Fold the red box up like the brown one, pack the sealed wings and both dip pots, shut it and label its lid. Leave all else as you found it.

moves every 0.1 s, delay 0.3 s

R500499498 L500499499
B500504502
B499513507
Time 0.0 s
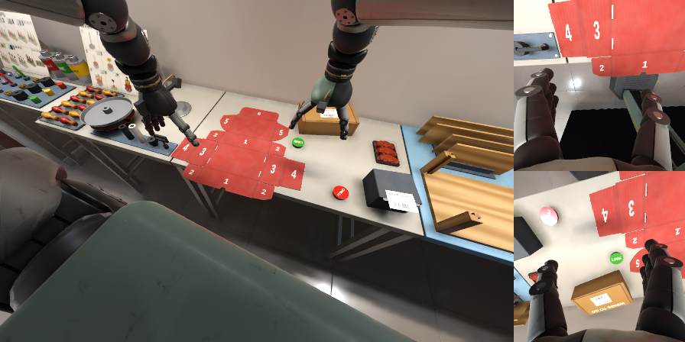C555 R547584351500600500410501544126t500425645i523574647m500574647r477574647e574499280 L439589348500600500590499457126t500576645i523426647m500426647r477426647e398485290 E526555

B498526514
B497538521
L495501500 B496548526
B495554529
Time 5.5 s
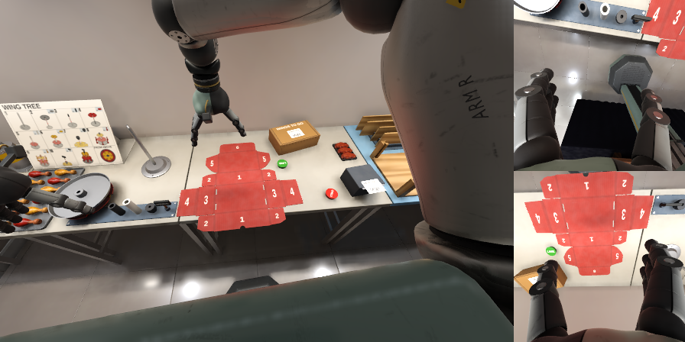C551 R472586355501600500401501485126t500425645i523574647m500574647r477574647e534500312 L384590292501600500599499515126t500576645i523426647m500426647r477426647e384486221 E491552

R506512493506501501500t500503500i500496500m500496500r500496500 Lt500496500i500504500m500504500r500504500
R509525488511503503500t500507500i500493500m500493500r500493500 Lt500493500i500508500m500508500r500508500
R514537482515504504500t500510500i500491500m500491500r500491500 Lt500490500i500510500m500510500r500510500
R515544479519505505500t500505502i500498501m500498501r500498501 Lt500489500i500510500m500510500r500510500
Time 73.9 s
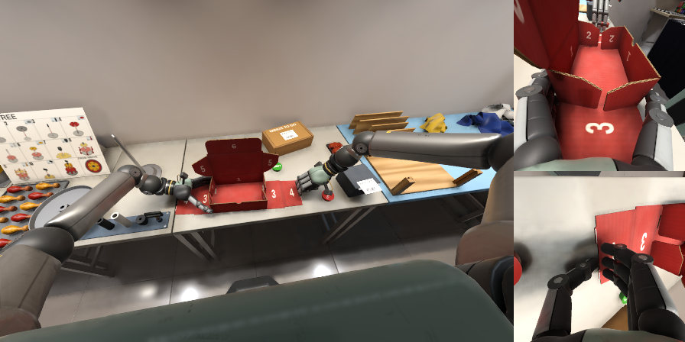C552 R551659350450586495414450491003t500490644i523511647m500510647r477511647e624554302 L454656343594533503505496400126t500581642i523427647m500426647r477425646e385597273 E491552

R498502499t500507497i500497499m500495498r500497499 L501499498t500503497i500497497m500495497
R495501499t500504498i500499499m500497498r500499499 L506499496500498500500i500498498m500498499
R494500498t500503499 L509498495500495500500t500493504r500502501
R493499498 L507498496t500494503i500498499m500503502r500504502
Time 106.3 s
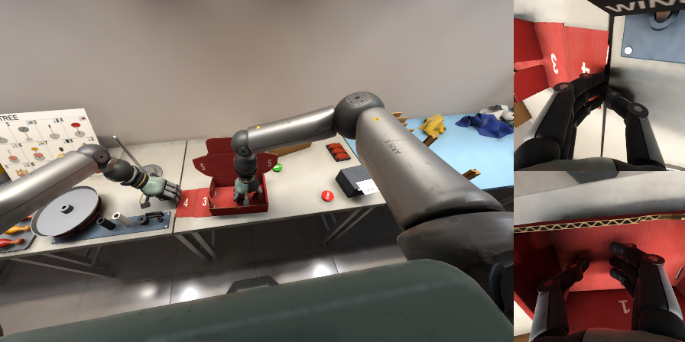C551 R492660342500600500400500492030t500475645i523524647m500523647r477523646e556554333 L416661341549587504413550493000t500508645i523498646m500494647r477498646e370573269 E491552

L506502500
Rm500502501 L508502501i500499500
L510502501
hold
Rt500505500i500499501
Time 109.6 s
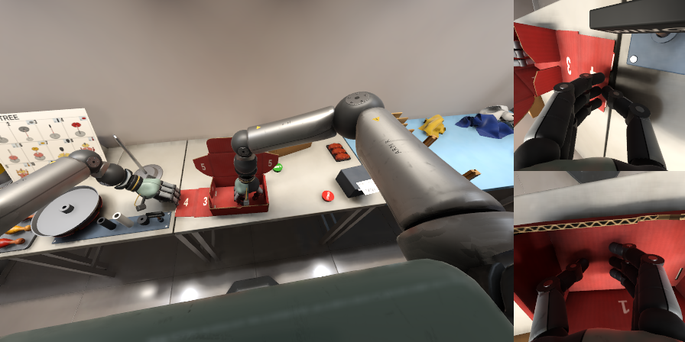C551 R493661342501600500400501492030t500475645i523523647m500522646r477523646e557554333 L417658339564577505424564493000t500512646i523498646m500496646r477499646e369574266 E491552

L508500500501501497500
L508498500501501493500
L509496501501501489500
L511493501501501488500
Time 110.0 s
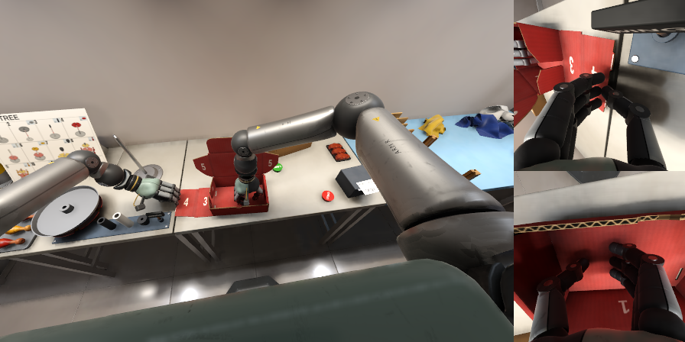C551 R493661342501600500400501492030t500475645i523523647m500523646r477523646e557554333 L417657339565576506425565493000t500512646i523498646m500496646r477499646e368574266 E491552

L514491501501501489500
L518489501501500491500t500490497
Rt500506499 L522488501500500494500t500490497m500503499
Rt500508499i500500501 L525489501t500490496i500501499r500501499
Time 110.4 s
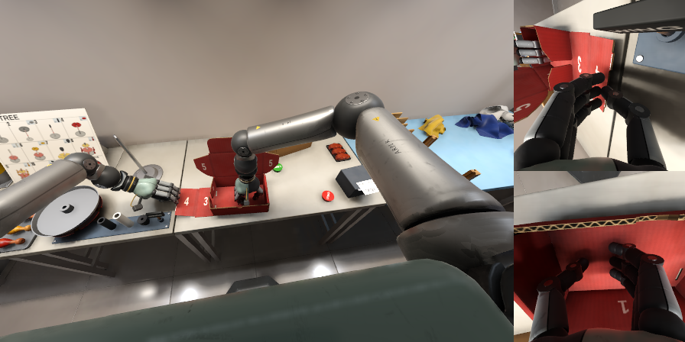C551 R493661342501600500400501492031t500474645i523522647m500523646r477523646e557554333 L418655340574567506433574494000t500511645i523498646m500496646r477499646e369575266 E491552

L526493501t500492497i500502499m500506498
Rt500509499i500501501 L519499501500501499500t500496499i500501499m500507497
L510502501t500499501i500499501m500507498r500501500
Ri500501500 L501494503499500501500t500505502i500494501m500503498r500497501
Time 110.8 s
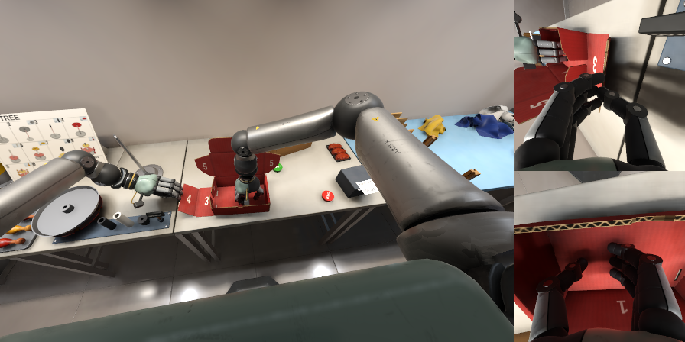C551 R493661342502600501400502492032t500473646i523521646m500523646r477523646e556554333 L423648341578562507438578494000t500503642i523499645m500491648r477498646e368575265 E491552

Rt500509498i500502500 L492486506499500503500t500514503i500486502m500494499r500489501
L478497504500500505500t500518502i500482501m500487499r500485501
Rt500509498 L467516499500500505500t500516501i500484500r500484500
Ri500502501 L473529498499500504500i500490500m500492500
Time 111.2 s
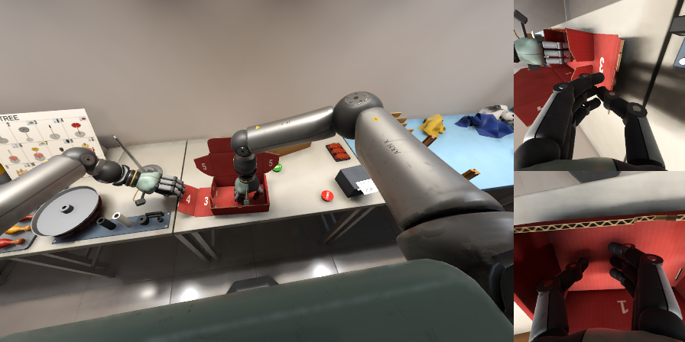C551 R493660342502600500400502492032t500474646i523522646m500524647r477523646e556554333 L424645341577563506437578494000t500506644i523496646m500491648r477496646e367574265 E491552

Rt500508499m500502502 L486532499
Rm500502502 L496522500
Rr500501501 L499507500
Ri500504501
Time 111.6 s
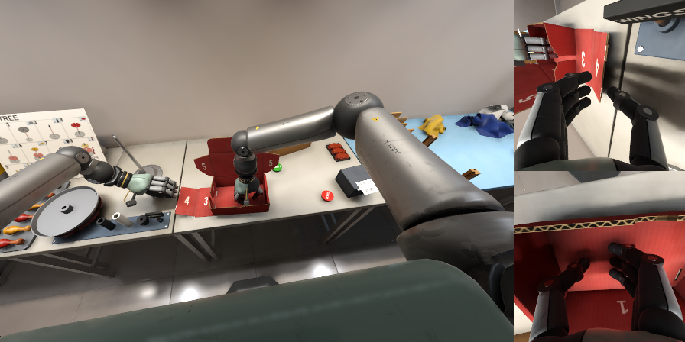C551 R493661342501600501400501491029t500476645i523521646m500523646r477522646e556554333 L413653341573568506433574494025t500522645i523479647m500479647r477479646e368573267 E491552

R499510498500500501500
Rt500505500i500504502 L503500500
L513502502
Ri500505502 L524504504500501499500t500498500i500502500m500503500r500501500
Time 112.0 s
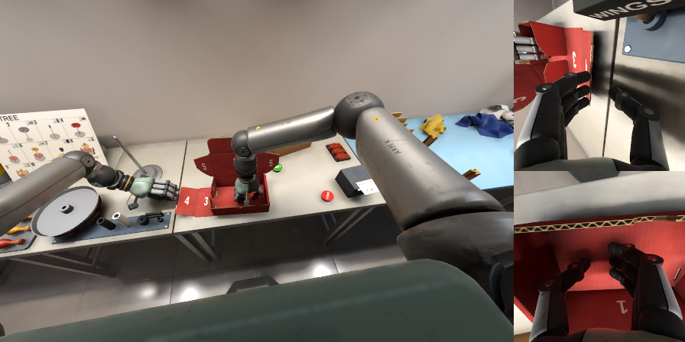C551 R493661342501600501400501491028t500477645i523521646m500523646r477522646e556554333 L412656341573568506432573494027t500523645i523478647m500478647r477478646e370575269 E491552

Rt500504500r500502501 L529504503t500495500i500505500m500506500r500504500
Ri500506502m500504502 L527503502t500495500i500505500
Rt500503500 L522502501500500502500t500495500i500505500m500506500r500504500
Rt500502499 L518502500500500504500t500495500i500505500m500506500r500504500
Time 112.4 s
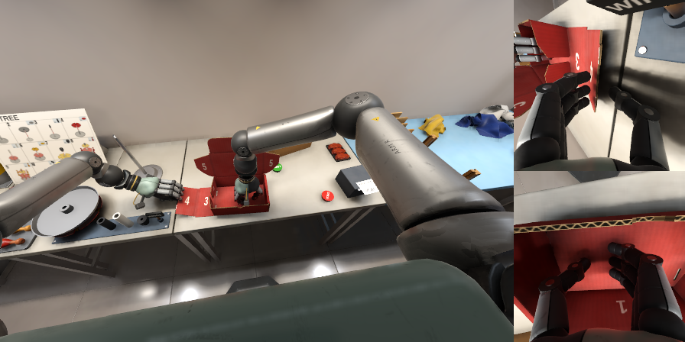C551 R493661342501600501400501491027t500477645i523521646m500522647r477522647e556554333 L419658342574567505433574495026t500523645i523479647m500479647r477478646e371576269 E491552

Ri500507501 L513498500500499508500t500495500i500505500m500506500r500504500
Rt500502499r500503500 L508493499500499511500t500495500i500505500m500506500r500504501
Rt500502500m500505502 L504493500500500508500t500500499i500505500m500506500r500504501
Rt500502500i500507502 Lt500501500i500505500m500506500r500505500
